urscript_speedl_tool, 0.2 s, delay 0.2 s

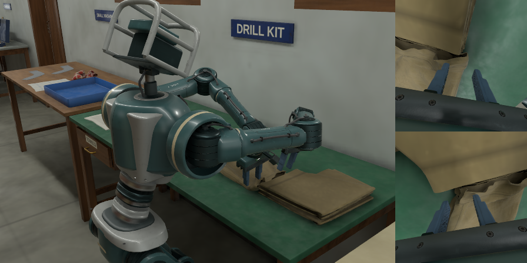R 306 666 1375, -27 96 6, -77 -17 -61, 44. L 170 664 1276, 1 96 27, -82 16 -55, 45. Base. Camera 1519, -1 35 94, 100 4 0

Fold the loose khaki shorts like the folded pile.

speedl(in_tool([0.006, -0.005, 0.036, 0.00, 0.00, 0.00]), a=5) # right
rq_move(152) # right
speedl(in_tool([0.007, 0.006, 0.033, -0.02, 0.02, 0.00]), a=5) # left
rq_move(152) # left
set_base([0.000, 0.000, 0.00])
